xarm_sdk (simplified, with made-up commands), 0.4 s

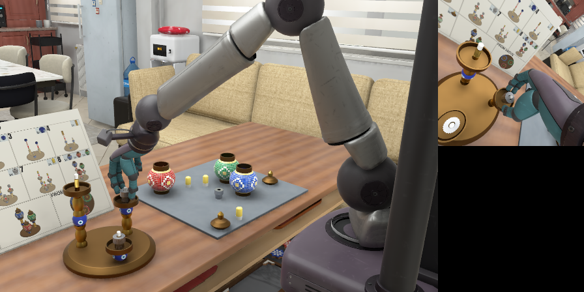R 564 180 133, -2 -2 -100, 99 -13 -2, 34, tips 15 22 124, 24 71 125, 6 71 125, -10 39 65, -22 40 57. Base. Camera -220 772 566, 61 -73 -31, -76 -65 2
arm.set_servo_cartesian([564.0, 180.0, 132.6, -178.9, 1.1, 82.6])
arm.set_gripper_position(302)
arm.move_thumb(14.8, 21.9, 124.3)
arm.move_index(24.3, 70.7, 125.0)
arm.move_middle(6.3, 71.4, 125.5)
arm.move_ring(-9.6, 39.3, 64.8)
arm.move_little(-21.8, 39.6, 57.3)
base.move(0.0, 0.0, 0.0)

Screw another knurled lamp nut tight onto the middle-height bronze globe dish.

arm.set_servo_cartesian([564.8, 180.1, 133.1, -179.2, 0.8, 118.1])
arm.set_gripper_position(306)
arm.move_thumb(15.2, 21.8, 124.3)
arm.move_index(24.3, 70.8, 125.0)
arm.move_middle(5.8, 71.9, 125.5)
arm.move_ring(-9.6, 40.4, 66.1)
arm.move_little(-20.9, 39.6, 58.8)
base.move(-0.1, 0.2, 0.0)
